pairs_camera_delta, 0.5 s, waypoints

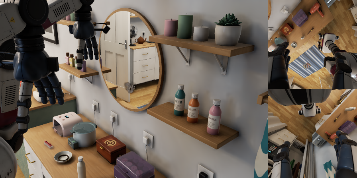R -225 52 581, 0 94 35, 11 -35 93, 126, tips 0 -75 145, 23 74 147, 0 74 147, -23 74 147. L -183 -110 930, 0 94 35, -11 35 -93, 126, tips 0 76 145, 23 -74 147, 0 -74 147, -23 -74 147. Camera 487, 0 -94 -35

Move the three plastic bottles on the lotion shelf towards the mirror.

L: position x=+13 y=+6 z=+11 rotation rx=+1.9 ry=+0.0 rz=-1.5
